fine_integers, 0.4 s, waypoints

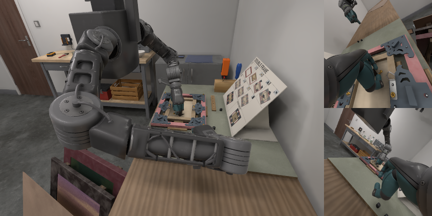R 410 -339 955, -15 37 -91, -34 85 40, 10, tips 17 29 106, 17 65 108, 6 43 74, -10 40 66. L 290 5 867, 0 1 -100, -37 93 1, 8, tips 17 -30 106, 18 -64 107, 6 -43 74, -10 -40 66. Base. Camera 397 -801 1392, -19 83 -52, 98 20 -5
41039,-33945,95460,5627,-29448,-6197,966,1744,2934,10646,1750,6459,10783,589,4340,7400,-977,3996,6626,29048,495,86719,-5948,30820,97,790,1744,-3045,10621,1768,-6363,10747,628,-4307,7377,-1001,-4040,6603,0,0,0

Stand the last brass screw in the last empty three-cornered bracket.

41036,-33949,95463,5625,-29448,-6196,969,1750,2917,10648,1707,6418,10764,578,4362,7434,-979,3995,6635,28933,431,85315,-5966,30811,90,812,1746,-2981,10677,1759,-6353,10746,625,-4318,7399,-1000,-4047,6605,-2,8,1
